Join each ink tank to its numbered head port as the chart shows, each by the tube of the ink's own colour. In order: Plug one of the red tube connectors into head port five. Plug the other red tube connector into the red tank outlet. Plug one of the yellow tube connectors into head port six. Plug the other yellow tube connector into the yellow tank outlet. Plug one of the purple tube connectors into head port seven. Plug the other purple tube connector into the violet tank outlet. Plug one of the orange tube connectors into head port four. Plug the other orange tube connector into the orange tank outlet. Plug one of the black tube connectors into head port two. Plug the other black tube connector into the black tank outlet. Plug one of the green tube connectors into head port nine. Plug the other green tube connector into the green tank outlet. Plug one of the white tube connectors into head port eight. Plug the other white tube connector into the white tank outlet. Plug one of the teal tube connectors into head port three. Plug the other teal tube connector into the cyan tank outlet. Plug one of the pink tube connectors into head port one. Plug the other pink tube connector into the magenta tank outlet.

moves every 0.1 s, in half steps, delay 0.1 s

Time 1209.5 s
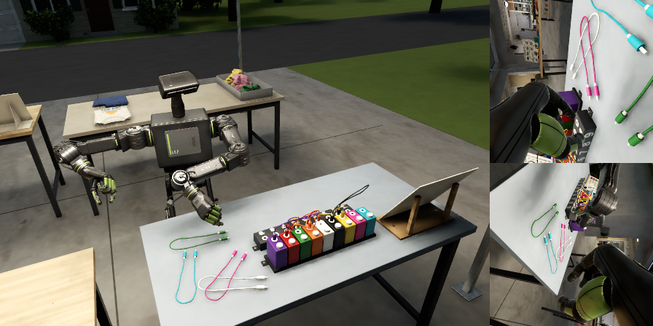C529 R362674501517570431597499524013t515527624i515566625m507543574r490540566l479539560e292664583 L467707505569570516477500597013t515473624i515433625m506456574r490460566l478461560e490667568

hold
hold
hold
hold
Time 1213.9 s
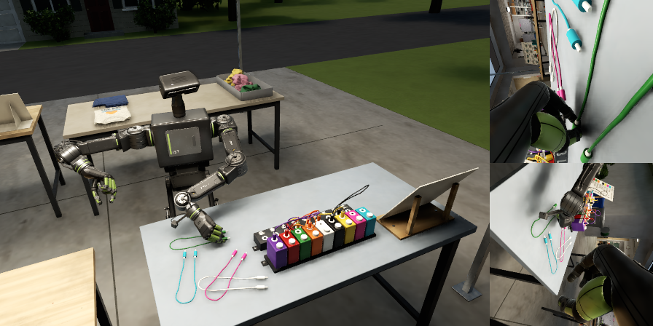C529 R363674502517570431597499524013t515527624i515566625m507543574r490540566l479539560e292664583 L468731505574565515479501598000t515464624i516441626m506456572r490460564l479461558e486679568

Lt502484494i503518493m500500497r500500497l501500498
Lm500500497r500500497l500500498
Lm500500497r500500497l500500498
hold
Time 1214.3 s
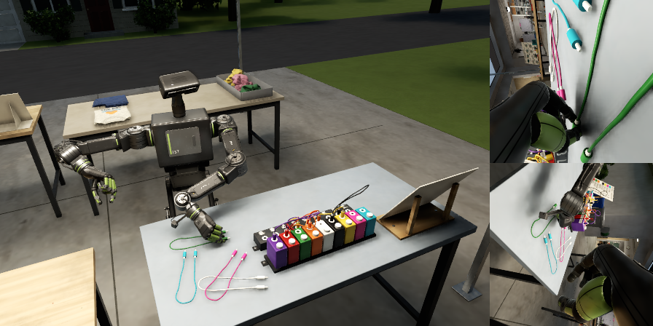C529 R362674502517570431597499524013t515527624i515566625m507543574r490540566l479539560e292664583 L468731505574565516479501598000t515463624i516441626m506456569r491460561l479461555e486679568

Lm500500497r500499497l500499498
hold
hold
L501498502m500500497r499499499l500499499
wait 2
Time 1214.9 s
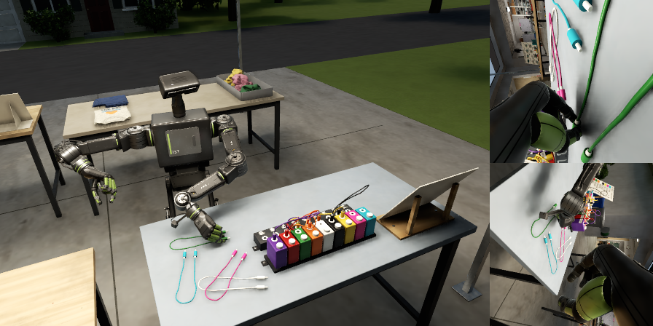C529 R362674502517570431597499524013t515527624i515566625m507543574r490540566l479539560e292664583 L468731505574565516479500598000t515463624i517442626m507456564r490459557l479459552e486679568

Lt502486495i502516494m500499499r500499499l500499499
Lt502484494i502517493
Lr500499499
L501496504t502489497i501513496r500499499
L501496504t502493498i501508497
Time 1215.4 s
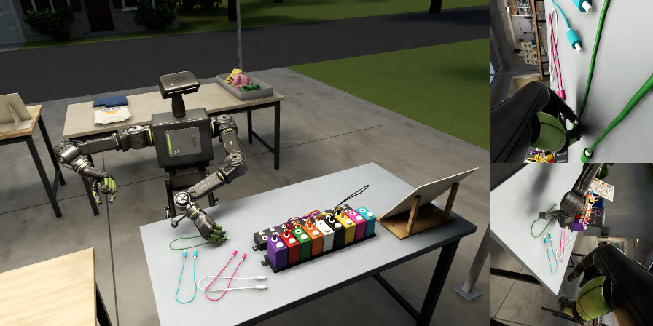C529 R362674501517570431597499524013t515527624i515566625m507543574r490540566l479539560e292664583 L468731505574566516479500598000t515464624i516442626m507455562r490458556l478458551e486679568

Lm500500501r500499500
R507498502 L501494502t501492498r500500501l500500501
R530498495500496500500 L501476502i501508498m500501501
R560500490501492502500 L503458503
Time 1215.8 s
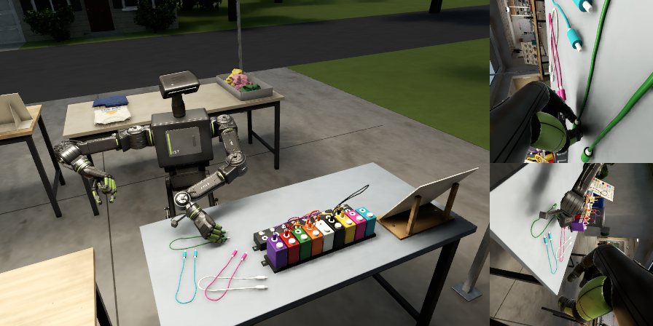C529 R363674501517570431597499524013t515527624i515566625m507543574r490540566l479539560e292664583 L468731505574566516479500598001t516465624i516442626m507455563r490457556l478458551e486679568

R584500483499490503500 L510448503498496507500
R594500482498490501500 L517448506496490517500
R598500482500490500500 L524460508494486524500
R598500482500488500500 L530474510492484529500
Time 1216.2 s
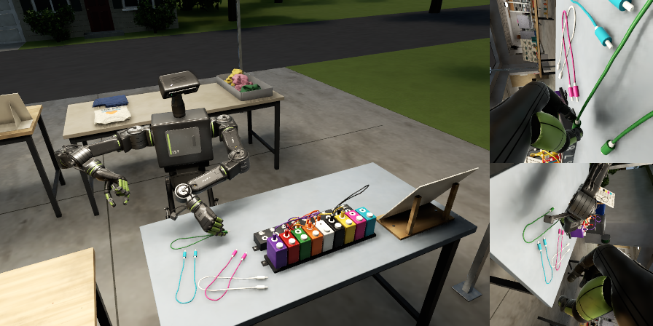C529 R379675498521571432595500530013t515527624i515566625m507543574r490540566l479539560e300665571 L469721506569570517476500597001t516464625i516441626m507456563r490458557l478458552e490674569

R597500480499488498500e561498436 L533480513490482531500
R597500480499488498500e564494442 L533480513490482530500
R597498480498490501500 L532480511488482530500e546496519
R598500482498490501500 L532480511486482531500
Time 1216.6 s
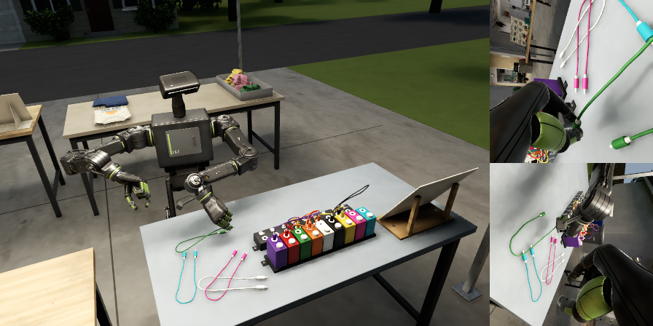C529 R401676493528571435592500539013t515527624i515566625m507543574r490540566l479539560e313664557 L475717508550585519464500593001t516464625i516441626m507456563r490458557l478458552e501674572

R596502483500488500500 L533480513485482529500
R595502481499488498500 L531484514485482527500
R597500480497488499500 L531482514485482527500
R597500480498488501500e592494465 L533482513485482527500
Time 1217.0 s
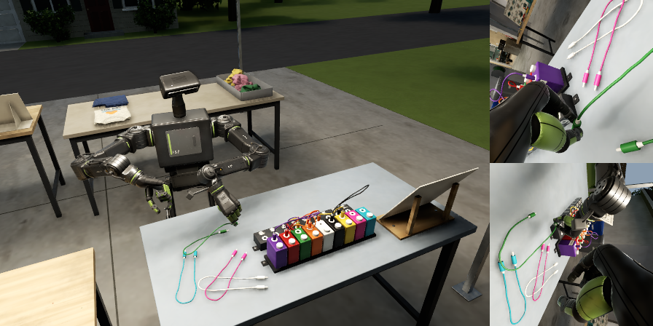C529 R422676488533571438588500547013t515527624i515566625m507543574r490540566l479539560e330664546 L481714510527595514451501587001t516464625i516441626m507456563r490458557l478458552e511675578

R596500483500490500500e597490474 L533482513482482526500
R594500482499490498500e598492478 L531484514482482526500
R584500483497490499500 L532484516482482526500
R568498487497492499500 L531482514479482525500t499492497i501509497m500500501l501501500
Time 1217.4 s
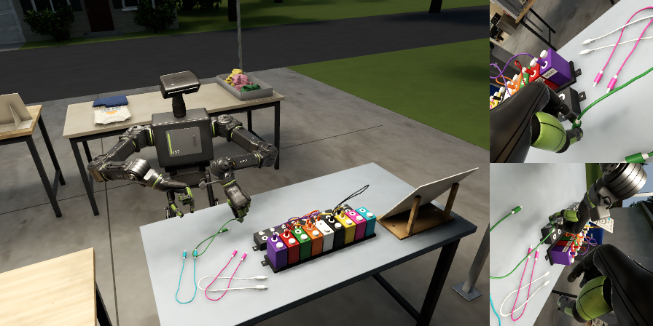C529 R443677483538571441584500554013t515527624i515566625m507543574r490540566l479539560e351663540 L487711512506600504439500579001t516464625i516441626m507456563r490458557l478458552e521677586

R538500494 L529486515477482524500
L527484515477482524500
L527482515476482522500
R494496502500500500500 L525484516476482522500
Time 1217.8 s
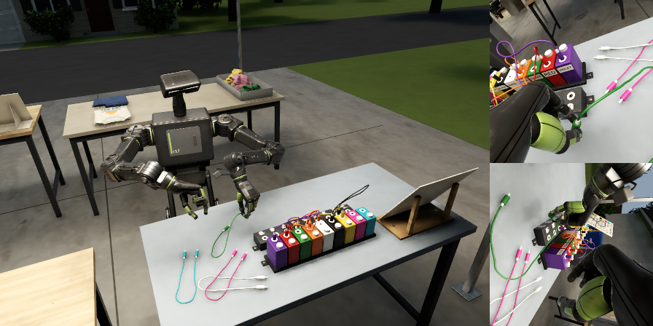C529 R454677481540571442582500557013t515527624i515566625m507543574r490540566l479539560e362662539 L493707514487598487429500570001t514464624i516442626m507456564r490458557l478459552e529680595

L527484515475482520500
R499498503 L529486515475482520500
L527486515475482518500
L525486516475482518500
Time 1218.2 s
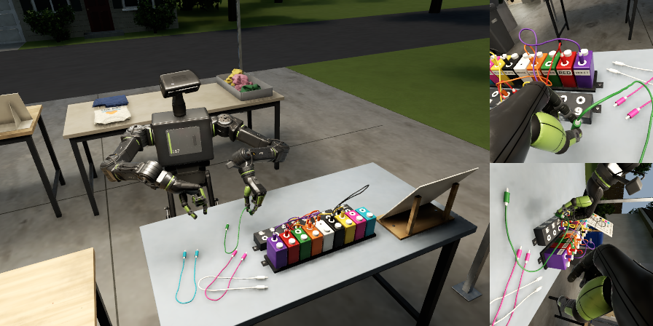C529 R453677481540571442582500557013t515527624i515566625m507543574r490540566l479539560e362662539 L499704516475591467420500560001t514465624i516442626m507456564r490458557l478459552e536683606

L522486513476484516500
L518490513479486512500
L509492507486492508500t502491498
hold
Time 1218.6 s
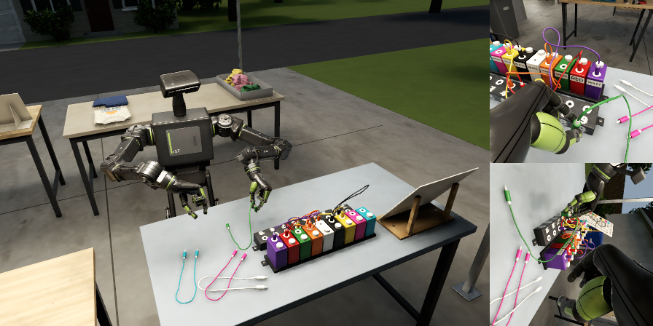C529 R453677481540571442582500557013t515527624i515566625m507543574r490540566l479539560e362662539 L504701518470580448413500549001t514464624i516442626m507456564r490458557l478459552e540686616

hold
hold
hold
hold
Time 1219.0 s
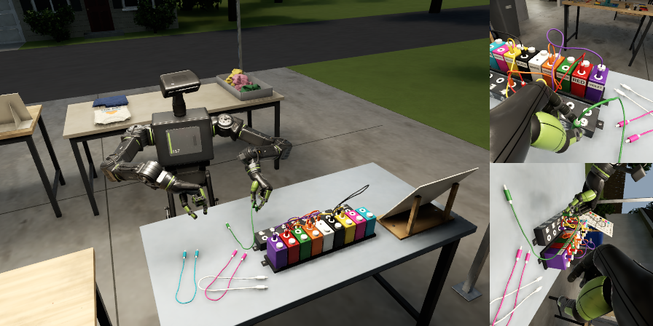C529 R453677481540571442582500557013t515527624i515566625m507543574r490540566l479539560e362662539 L505701518470578446412500548001t515464625i516441626m507456564r490458557l478459552e540686617

R496496501 L496498501
hold
hold
R496498501
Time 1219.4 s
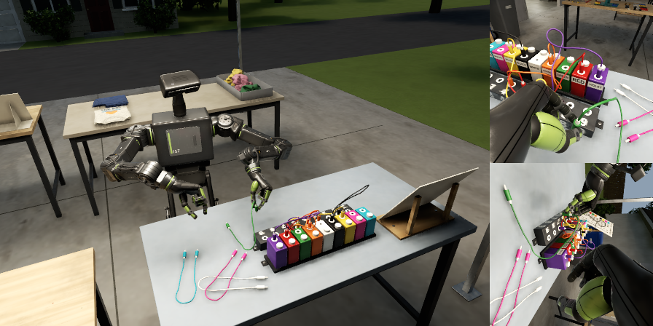C529 R453677481540571442582500557013t515527624i515566625m507543574r490540566l479539560e362662539 L505701518470578446413500548001t515464625i516441626m507456564r490458557l478459552e540686616

hold
hold
hold
hold
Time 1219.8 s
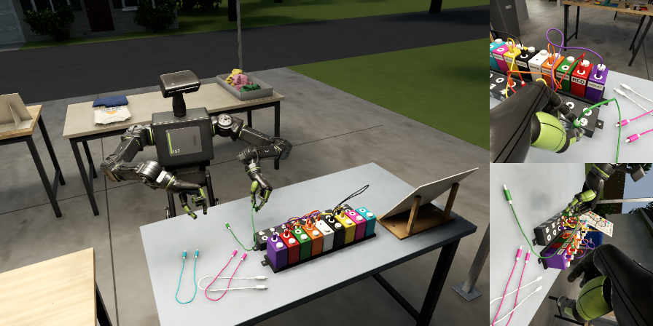C529 R453677481540571442582500557013t515527624i515566625m507543574r490540566l479539560e362662539 L505701518470579446412500548001t515464625i516441626m507456564r490458557l478459552e540686616

hold
hold
hold
hold
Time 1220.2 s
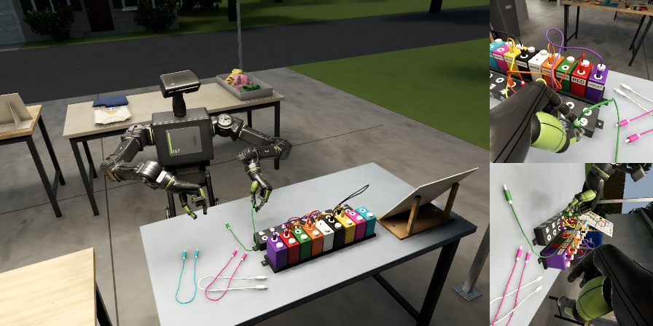C529 R453677481540571442582500557013t515527624i515566625m507543574r490540566l479539560e362662539 L505701518470579446412500548001t515464625i516441626m507456564r490458557l478459552e540686616

L504510481496496501500
L512522459493492503500
L516532447491488504500
L517534442489488504500i502510497
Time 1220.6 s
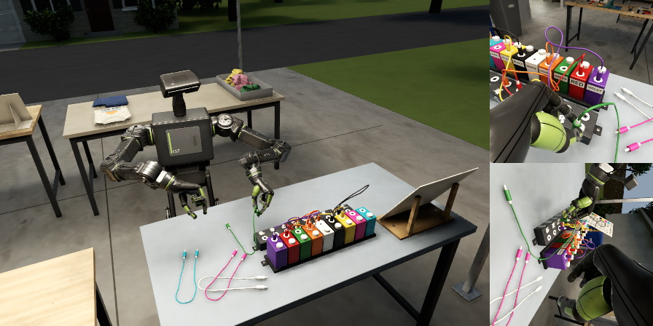C529 R453677481540571442582500557013t515527624i515566625m507543574r490540566l479539560e362662539 L507705512471576442411500545001t515464625i516441626m507456564r490458557l478459552e538688615

L517534442489488504500t501489497i502511497m500500499
L517532449491490504500t501488496i502513496l500499499
L514526463494494502500t501486495i502514495m500499499r500499499
L510518475t502485495i503516494e491504486
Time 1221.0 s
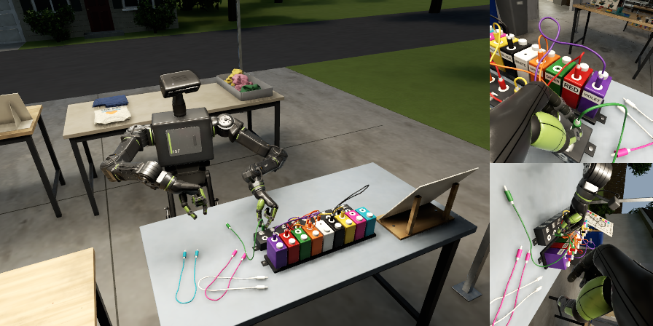C529 R453677481540571442582500557013t515527624i515566625m507543574r490540566l479539560e362662539 L511712500473571435407499538000t515464625i516442626m507456563r490458557l478458551e533694609

L504508488t502487496i503514495
Lt501491497i501509497
Lt501492497i500508497
Lr500500501l500501501
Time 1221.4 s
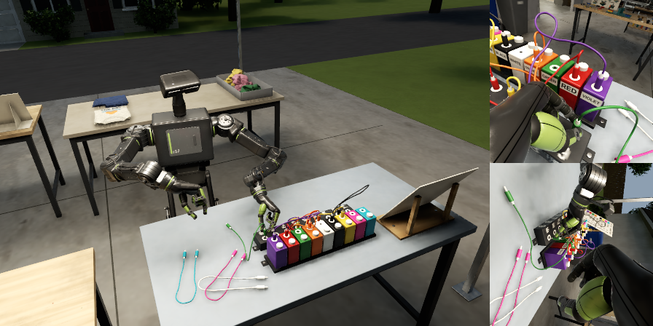C529 R453677481540571442582500557013t515527624i515566625m507543574r490540566l479539560e362662539 L512714497473571435407500538001t515464624i516442626m507455563r490457556l478458551e532694607

Lm500501501
hold
hold
hold
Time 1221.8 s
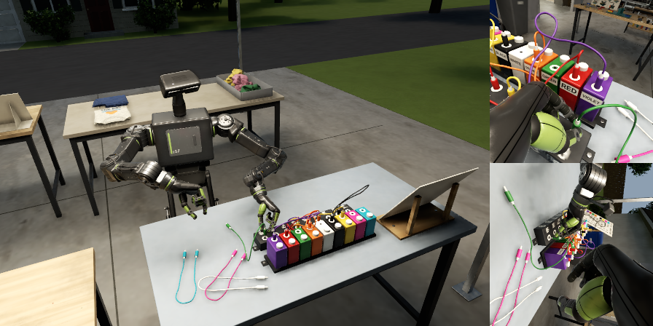C529 R453677481540571442582500557013t515527624i515566625m507543574r490540566l479539560e362662539 L512714497473571435407500538001t515464624i516442626m507456564r490457557l478459552e532694607

hold
hold
hold
hold
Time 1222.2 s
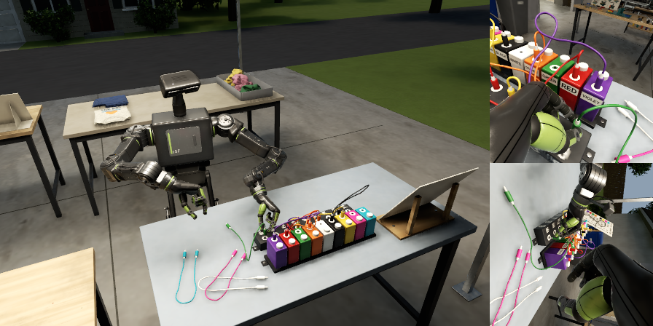C529 R453677481540571442582500557013t515527624i515566625m507543574r490540566l479539560e362662539 L512714497473571435407500538001t515464624i516442626m507456564r490457557l478459552e532694607

hold
hold
hold
hold
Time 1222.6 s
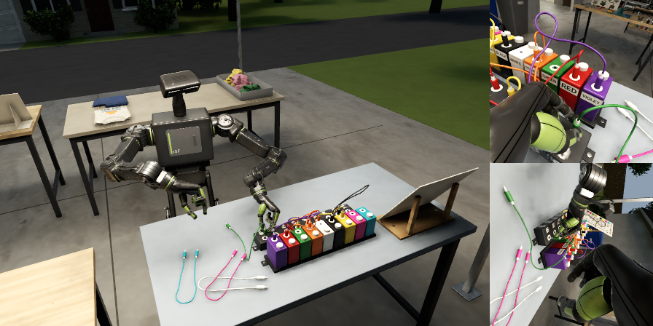C529 R453677481540571442582500557013t515527624i515566625m507543574r490540566l479539560e362662539 L512714497473571435407500538001t515464624i516442626m507456564r490457557l478459552e532694607

hold
L498500501
L496504501
L497506503502500499500
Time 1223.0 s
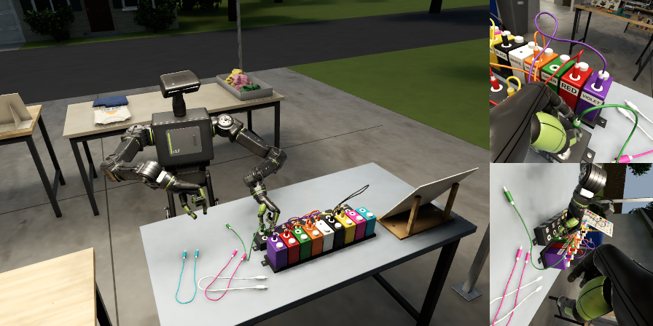C529 R453677481540571442582500557013t515527624i515566625m507543574r490540566l479539560e362662539 L512715497473571435407500537001t515464624i516442626m507456564r490457557l478459552e532694607

L499504503
L498504501
L496506501
L498504501
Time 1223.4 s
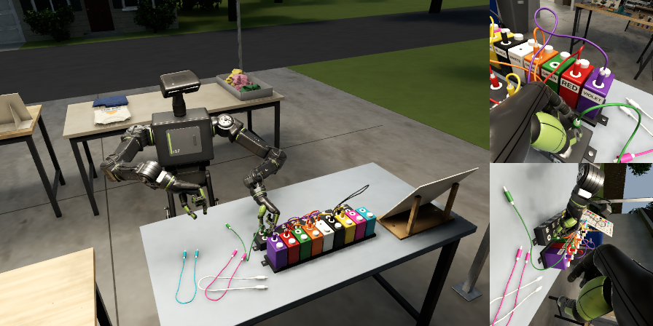C529 R453677481540571442582500557013t515527624i515566625m507543574r490540566l479539560e362662539 L512716497473571435407500538001t515464624i516442626m507456564r490457557l478459552e532695607

hold
Lt502490497i502510497
Lt502488497i502512496m500499499r499500499
L496502501t502484495i503516494
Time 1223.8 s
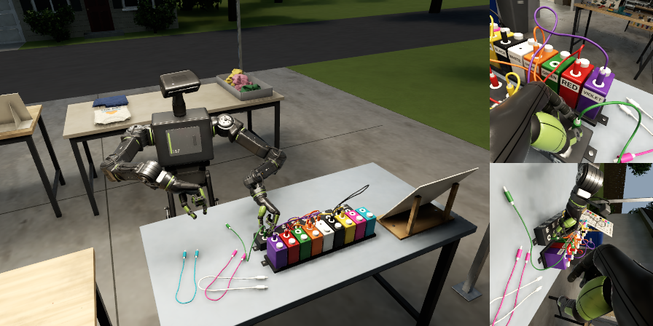C529 R453677481540571442582500557013t515527624i515566625m507543574r490540566l479539560e362662539 L512717497473571435407500538001t516464624i516442626m507456564r490457557l478459552e532695607

L496504501t502476491i504524490m499500500
L494508502t503468485i506532484
L494512502i506532483l501499499
L494516502500500500500m500500499
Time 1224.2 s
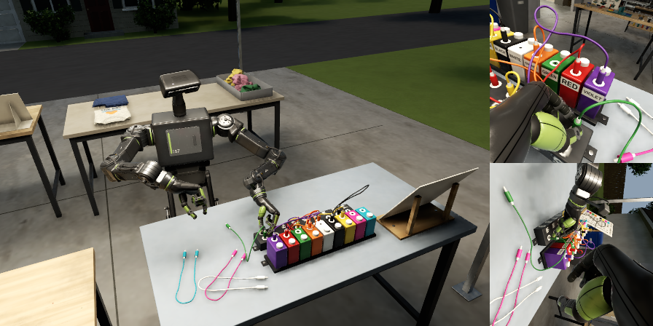C529 R453677481540571442582500557013t515527624i515566625m507543574r490540566l479539560e362662539 L512717497474571435407500537000t516463624i516442626m506455564r489457556l478459552e532696608

L494518502
L494518502
hold
hold
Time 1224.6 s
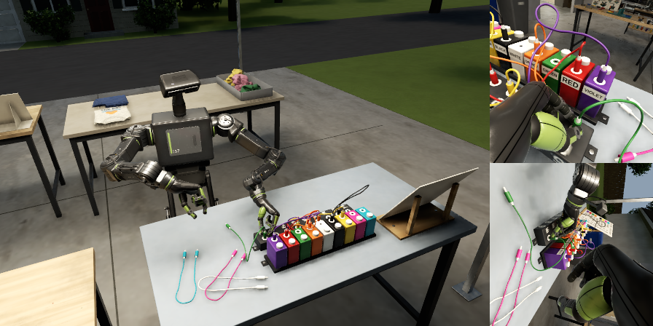C529 R453677481540571442582500557013t515527624i515566625m507543574r490540566l479539560e362662539 L512718497474570434407501537000t517463624i516442626m506455563r489457556l478458551e531697608

L494518502
L493520503
hold
hold
